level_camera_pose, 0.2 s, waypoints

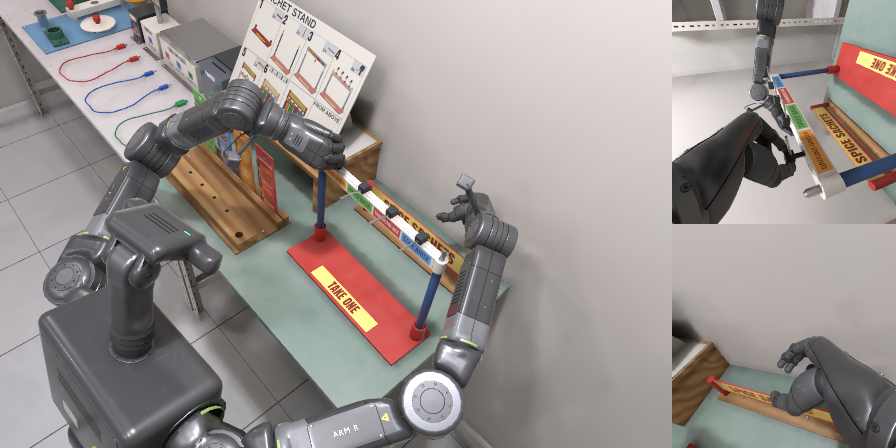R 285 800 749, -46 71 54, 76 1 65, 36, tips 15 21 124, 24 72 125, 7 72 125, -10 40 66, -22 39 59. L 39 684 773, 65 58 49, -61 1 79, 6, tips 15 -30 124, 16 -56 126, 7 -45 63, -10 -42 56, -22 -41 51. Base. Camera 1003, 4 75 66, 100 -5 0
R571700437454571554576501565036t500500500i500500500m500500500r500500500l500500500 L510671443565558549439501579006t500500500i500500500m500500500r500500500l500500500 B500500500

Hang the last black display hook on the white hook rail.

R571700437454571553576501565036i500499500 L510673443565558549439502579000t502490498i501509497r500499500l501501501
